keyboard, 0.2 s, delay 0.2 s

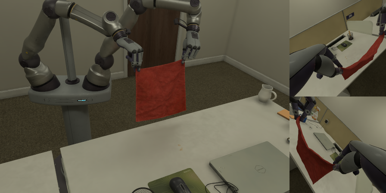R -17 456 980, 15 97 -19, 73 -24 -64, 0, tips 17 41 138, 23 54 138, 5 32 82, -11 28 70. L 217 454 1089, -22 97 -8, -18 4 98, 0, tips 17 -40 138, 23 -55 138, 6 -32 82, -11 -27 71. Camera 778, 2 53 85, 100 -4 0

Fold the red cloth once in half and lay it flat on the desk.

R> d8 r48 s16 L> d7 r49 s15
